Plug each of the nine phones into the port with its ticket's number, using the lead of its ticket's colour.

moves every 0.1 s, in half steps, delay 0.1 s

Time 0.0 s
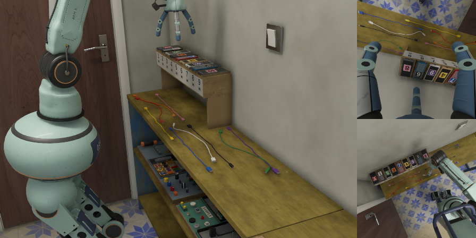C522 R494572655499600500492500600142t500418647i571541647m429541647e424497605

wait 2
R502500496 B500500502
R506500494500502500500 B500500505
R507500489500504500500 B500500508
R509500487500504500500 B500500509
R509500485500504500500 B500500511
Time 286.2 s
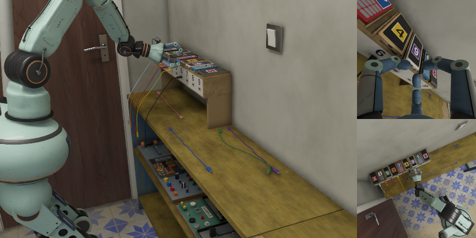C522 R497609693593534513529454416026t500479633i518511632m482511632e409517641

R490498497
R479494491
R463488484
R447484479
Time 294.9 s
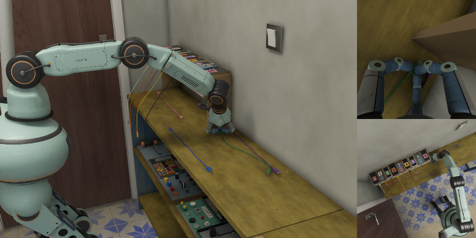C522 R535675644505585553590474534008t500484632i504502631m487509633e457577604

Rm502496498
Rt500502499
Ri499500500
Rt500503498i499500499m503495497
Ri498499499
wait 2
R500498502
R500492500
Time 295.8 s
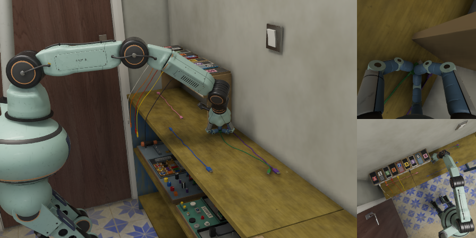C522 R535675644505585553590474534007t500484632i503502630m487509633e457577604

R496480498i501501500
R486474495500502500500t500502499i502501501m502495498
R469478488500504500500m501496498
R453486481500504500500
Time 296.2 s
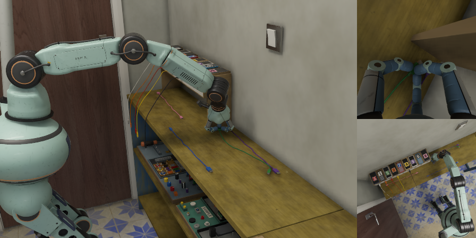C522 R533671643506585553591473533008t500484632i504502630m487509633e456568603

R438492474500504500500
R430498475500506500500
R429500481500508502500
R431500491500512502500
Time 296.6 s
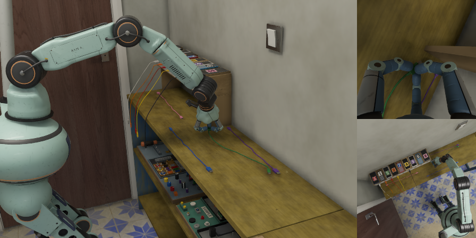C522 R520670638509585553592473529009t500484632i504502631m486508633e452553602

R439498514500518500500
R444500538500524500500
R451502549500528502500
R455500553500530502500
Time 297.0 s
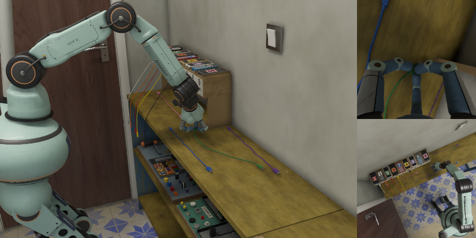C522 R507670642516585551595473514009t500484632i504502631m486508633e447543607

R459500551500528502500
R463500547500524500500
R469500542500522500500
R471500540500522500500
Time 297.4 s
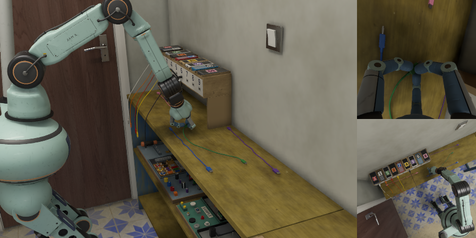C522 R499670653526585546596473495009t500484632i504502631m486508633e443538616

R472500538500520500500
R474500536500518500500
R476500532502518500500
R476500532502518500500
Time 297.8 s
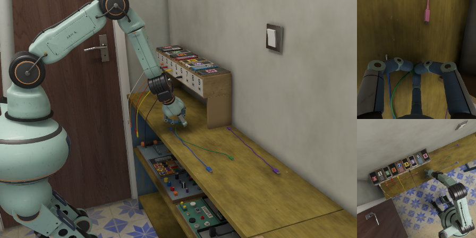C522 R493670660532585542595473481009t500484632i504502631m486508633e439536623

R478500530500516500500
R478500530500516500500
R478500530500516500500
R478500530500516500500
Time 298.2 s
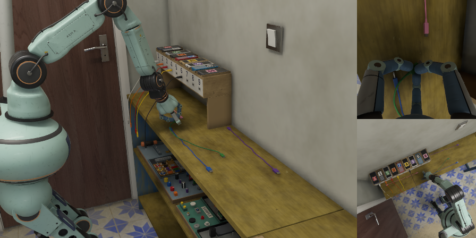C522 R488670667537585538592473470009t500484632i504502631m486508633e435535629

R478500530500518500500
R478500530500518500500
R478500530500516500500
R480500529502516500500
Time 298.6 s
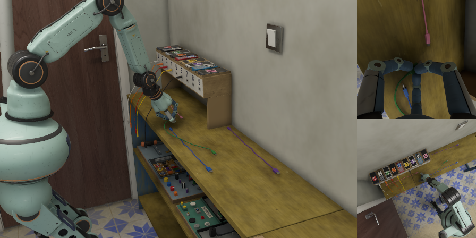C522 R484670673542585533587473459009t500484632i504502631m486508633e431535635

R488500531502514500500
R498502530500512500500
R512500527
R524500524500504500500
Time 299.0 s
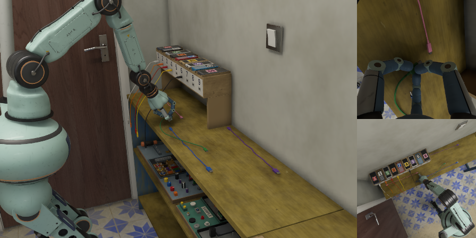C522 R482670679545585529583473451009t500484632i504502631m486508633e429536640

R525498518
R519500513
R508500505
hold
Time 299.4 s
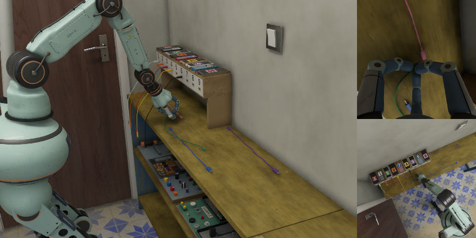C522 R486670683545585528582473450009t500484632i504502631m486508633e430537640

hold
hold
R506502502500502500500
R512502505500504500500
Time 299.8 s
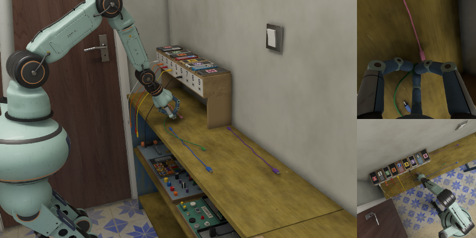C522 R487670683545585528582473449009t500484632i504502631m486508633e430538641

R521504509500508500500
R527504510500510500500
R527508510500510500500
R525508510500510500500
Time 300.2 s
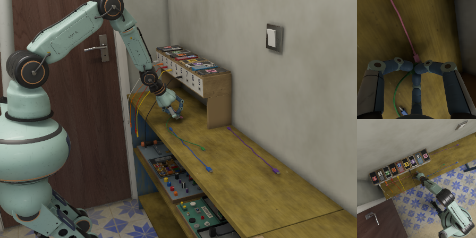C522 R492671685547585525578474444009t500484632i504502631m486508633e431541642

R519508509
R514508507
R510508505
R508504503
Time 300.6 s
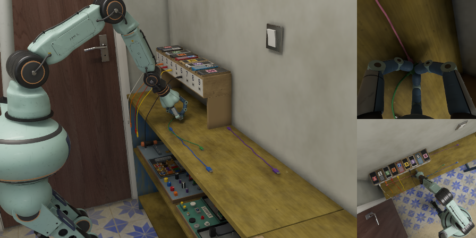C522 R496673686547585524577474442009t500484632i504502631m486508633e432544643

R504502502
hold
hold
Rm501498499
Rt500501500m501499500
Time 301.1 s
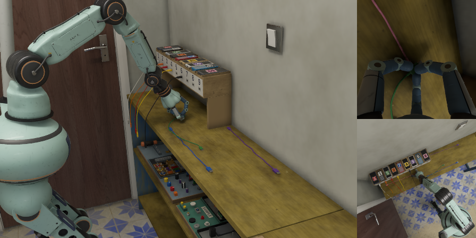C522 R496673687547585524577474442009t500484632i504502631m486508633e433544643

Rt500499500i501501500m499501500
Rt500496500i503502500m497502500
Rt500494500i505503500m495503500
Rt500494500i512507501m494503500
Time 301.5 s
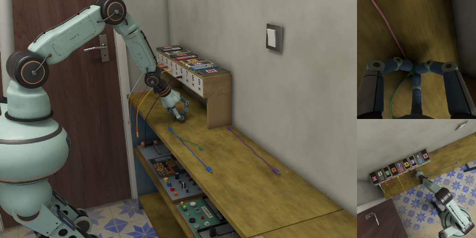C522 R496673686547585524577474442016t500481633i507504631m483510633e433544643

Rt500497500i511507502m498501500
Ri509505502
hold
hold
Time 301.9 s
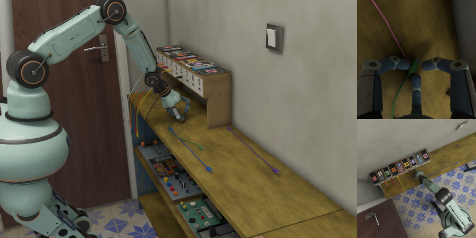C522 R496673686547585524577474442028t500477633i518511633m481511633e433544643

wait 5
R498496500
R496488498
R487476493
R477466489
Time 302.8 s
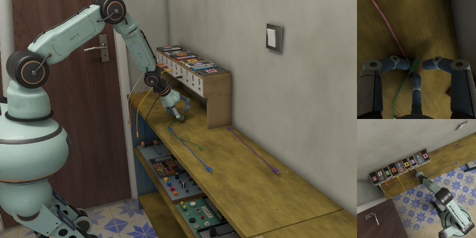C522 R495671686547585524577474442028t500477633i519511633m481511633e431542642

R469460486
R463458484
R467466486
R477478489
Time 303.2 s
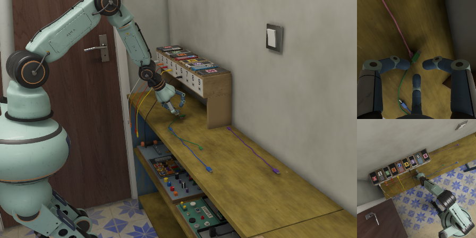C522 R489663683547585524577473442028t500477633i519511633m481511633e426532640

R490490495
R496496498
hold
hold
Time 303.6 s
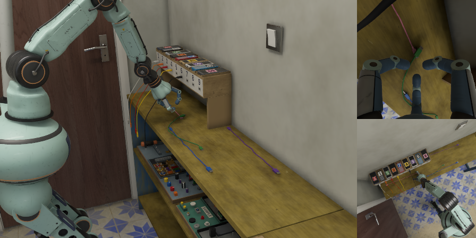C522 R486661682547585524577473442028t500477633i519511633m481511633e425531639

Rm499500500
Rt500494506i506504506m494503506
Rt500478514i522513515m478512515
Rt500455515i537522515m463521515
Rt500452508i543525507m457525507
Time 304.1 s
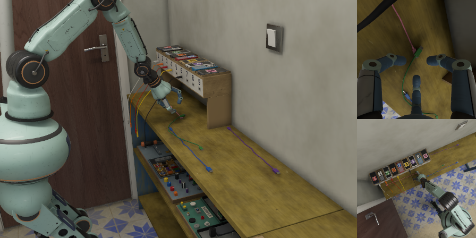C522 R486661682547585524577473442076t500453647i539523647m460523647e425531639

Rt500469500i529516500m472516500
Rt500483497i517509497m484510497
hold
Ri503502499m496502499
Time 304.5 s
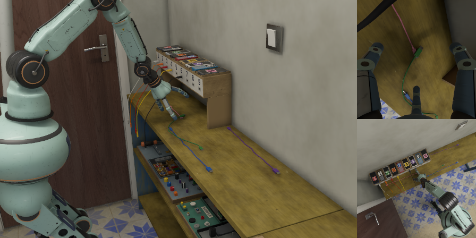C522 R486661682547585524577473442142t500419647i570540647m431541647e425531639

Rt500505500i496498499m504497499
Rt500513500i490495500m510494500
R500500500500500498500i490495499
R500500498500500496500t500509499i491495499m509495499
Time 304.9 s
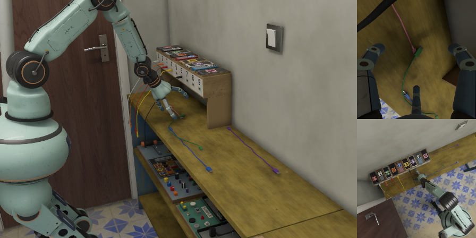C522 R486661682548585524577473442126t500429647i561536647m438536647e425531639

R498502498500500496500t500506499i491494499m509495499
R498502498500498494500t500505500i490494500m509495500
R498500496499498492500t500506500i489493500m510494500
R496500496499498492500t500507500i489494500m511494500
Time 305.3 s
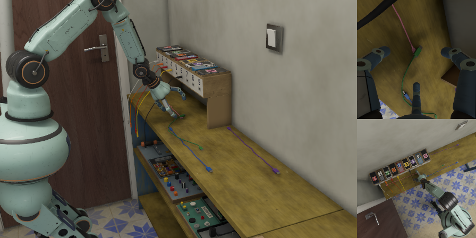C522 R486661682551582524576469443104t500437647i550529646m449529647e425531640

R496500496499498492500t500508500i489494500m510494500
R496502496499498492500t500508500i489494500m510494500
R496502496499498492500t500508500i490494500m510494500
R496502496499498492500t500508500i490494500m510494500
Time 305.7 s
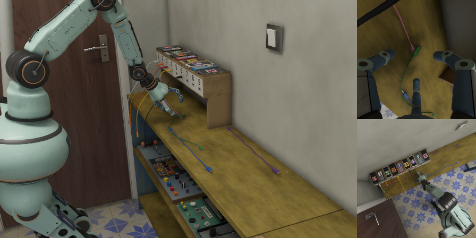C522 R485661681556579525575465444077t500447647i537521646m462522647e425531640

R498500496501498492500t500508500i490494500m510494500
R498500496501498492500t500512500i490494500m511494500
R498502496501498492500t500512500i490494500m511494500
R496502496501498492500t500512500i490494500m511494500
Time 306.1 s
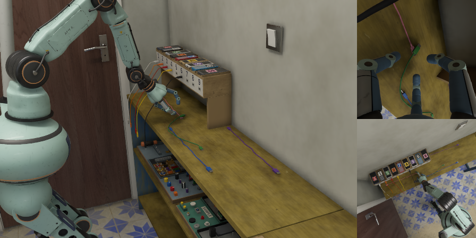C522 R485661680560576526574461445049t500460647i525514646m474515647e425532641

R496500496502498494500t500512500i496498500m505497500
R496500494504498494500t500512500i496498500m505497500
R498502494504498494500t500509500i499500500m501499500
R498502496504498494500t500506498i489494496m511493496
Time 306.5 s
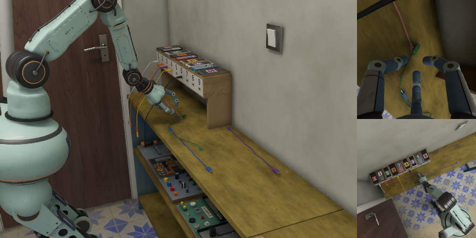C522 R484661679563572529572458445030t500475647i519511647m481511647e425533641

R498500496504498494500t500505500i499499500m501499500
R498500496504498494500t500507498i492495497m509495496
R498500496506498494500t500502501i504502502m496502502
R498502496506498494500
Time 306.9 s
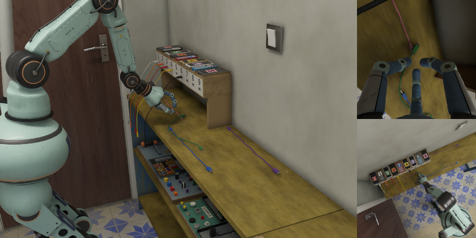C522 R484661678566568532571457445017t500481646i513508645m487507645e426534641

R496502494506498494500t500498501m495503502
R496502494506496496500
R498500496506496496500
R498502496506498496500
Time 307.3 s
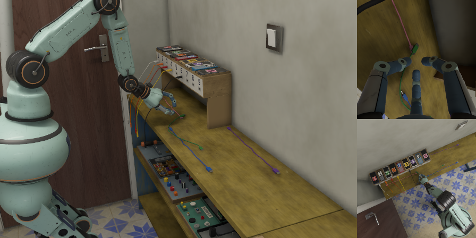C522 R483661677568564536571456445025t500479647i518510647m482510647e428535641

R498502496508498495500
R498500496508498495500
R498500494508498495500
R496502494508498497500
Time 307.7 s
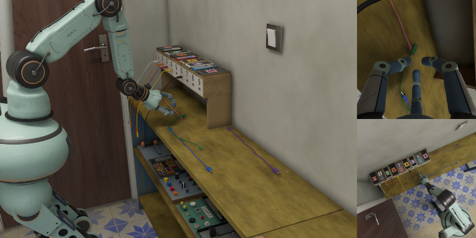C522 R483661677569560540570457443025t500479647i518510647m482510647e429537641

R498502496506498498500
R500502498506498498500
R498504498506498498500
R498506498
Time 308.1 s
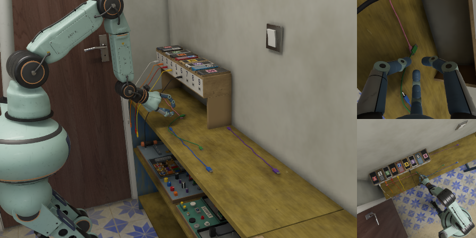C522 R482662676570557544570458442025t500479647i518510647m482510647e431539640

R500506498
R500508500
R500508500
R500508500
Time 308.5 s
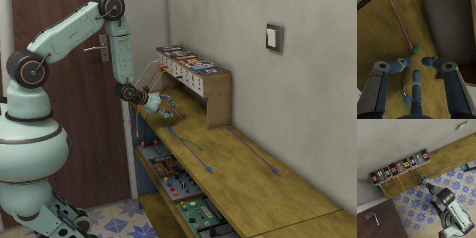C522 R482663676570556544570458442025t500479647i518510647m482510647e432541640

R500508500
R500508500
R500508500
R500506500
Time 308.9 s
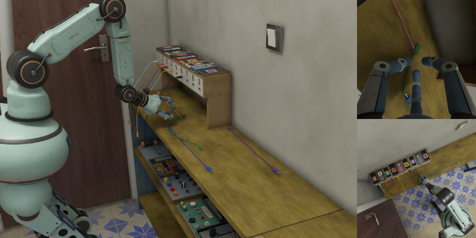C522 R482665676570556544570458442025t500479647i518510647m482510647e433542641

R500506500
hold
R500502500
hold
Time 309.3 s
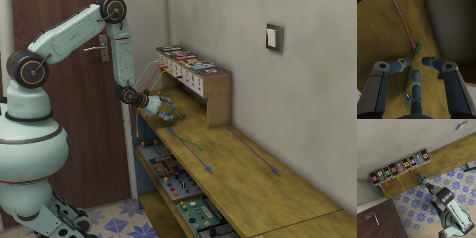C522 R482666676570556544570458442025t500479647i518510647m482510647e433543641

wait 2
R508504505502494500500
R519508513502488500500
R529512518500482500500
R534516522498480500500
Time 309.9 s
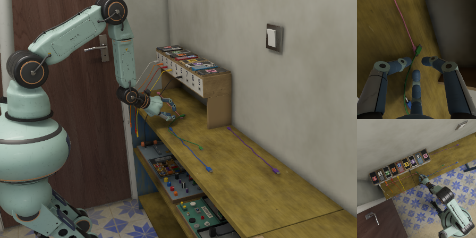C522 R485667678567556549573459446025t500479647i518510647m482510647e436545639

R529516520500484500500
R521514517500488500500
R513512509
R508508505
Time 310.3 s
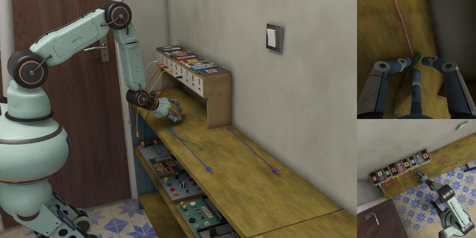C522 R490670682561556556579458455025t500479647i518510647m482510647e439549637

hold
R500502502
hold
hold
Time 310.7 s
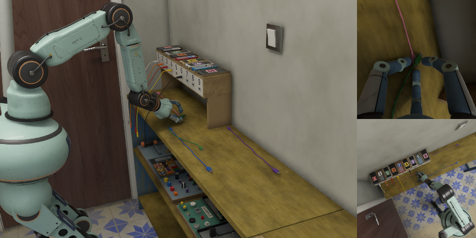C522 R491671683561556556579459455025t500479647i518510647m482510647e439550638

R502502502t500505500i495497500m505498500
R504506502
R502506502t500505500i495497500m505497500
R500506500t500505500i495497500m505497500
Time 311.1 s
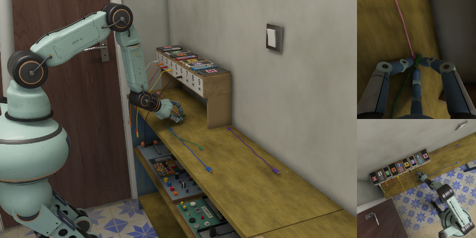C522 R491672683561556556579459455015t500485646i514508647m487508647e439551638

R500506500t500505500i495497500m505497500
R500506500t500504501i495497500m505497500
Rt500504500i495497499m505497499
Rt500504500i499499499m501499499
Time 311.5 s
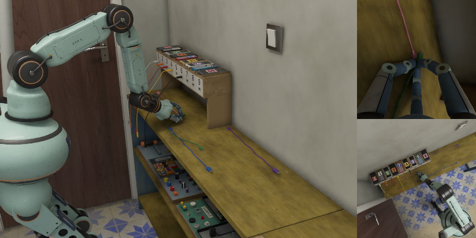C522 R491673683561556556579459455005t500491647i509505648m491506647e439551638

Rt500503499i494497497m505496497
Rt500505497i490495495m509494495
hold
hold
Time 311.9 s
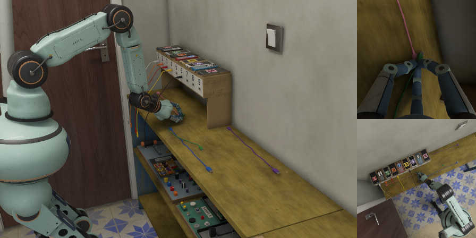C522 R491673683561556556579458455003t500492646i508505647m492506647e439552638

R500500500i491495495
R500498500
R500494500
R500488500
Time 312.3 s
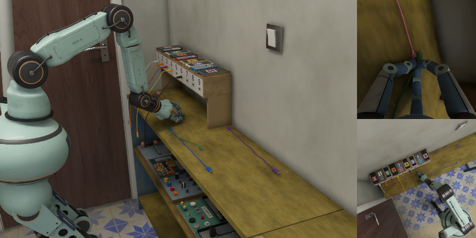C522 R491672683561556556579458455001t500491646i507504646m492505647e439551638

R500476500t500506497i492495496m509494495
R500464500t500507496i492495495m510493494
R500456500t500508496i491495494m511493493
R500460500t500509496i490494494m512492493
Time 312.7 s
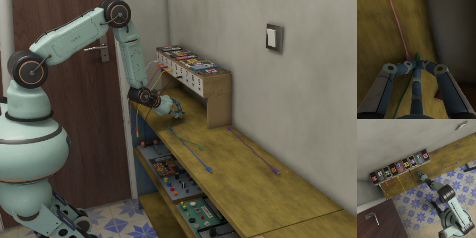C522 R491665683561556556579458455000t500491646i505503646m493505647e437544637

R500474500
hold
Rt500509495m512492492
Ri490494493
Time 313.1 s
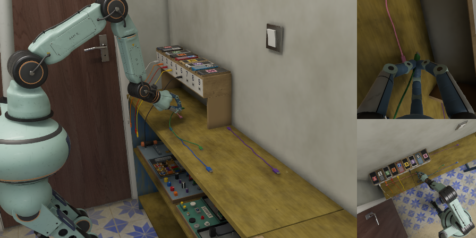C522 R491662683561556556579459455000t500492647i505503646m493505647e436541636

R500498500
R498494500
R496490498
R490484497
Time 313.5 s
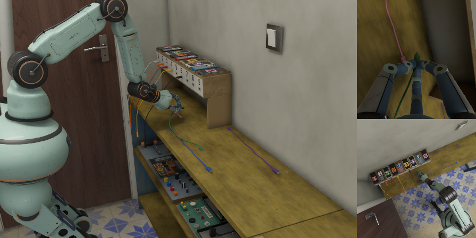C522 R491661683561556556579459455000t500492646i505503646m493505647e435540635

R484476493502502500500
R480464493502504498500
R477452491502506498500
R473438492502508496500
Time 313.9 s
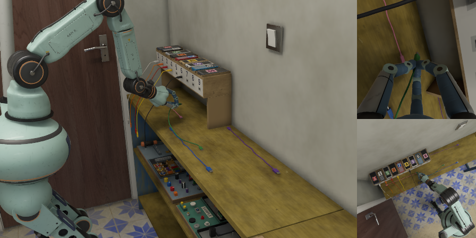C522 R487653681563555555577458452000t500492646i505503646m493505647e431533634

R471426492502510496500
R471416492504514494500
R473408492504518494500
R480400493504520494500t500511494i488493492m514491491
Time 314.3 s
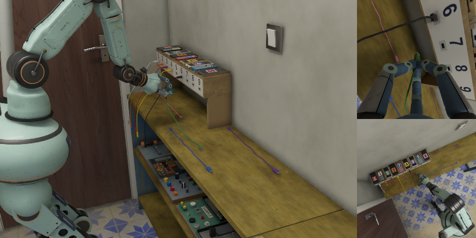C522 R481635679571551549570456444000t500492646i505503646m493505647e419519632

R484396495505520492500t500512494i487492491m516490490
R486396497505520492500t500513493i485491490m517489489
R486396497505522492500
R486396497505522492500t500511494i488493492m514491490
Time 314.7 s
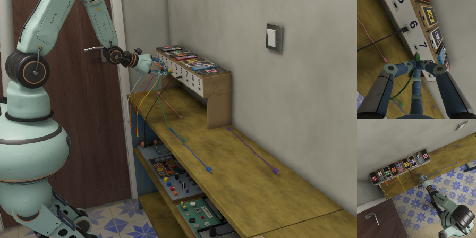C522 R478612678580545539558455432000t500492646i505503646m493505647e403505625

R486394497505522492500t500510495i489494493m513492492
R488398497505520492500t500509495i490494493m512492492
R488396497505520492500
R486402495503520492500
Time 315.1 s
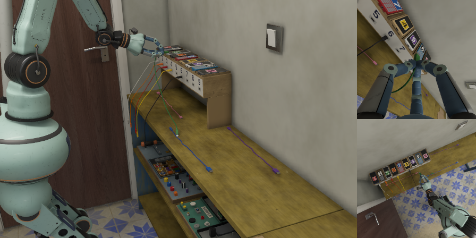C522 R475589677588538528544455423000t500491646i505503646m493505647e389497615

R482408495503520492500
R482420495504516494500
R484430495504514496500
R486442495504512496500
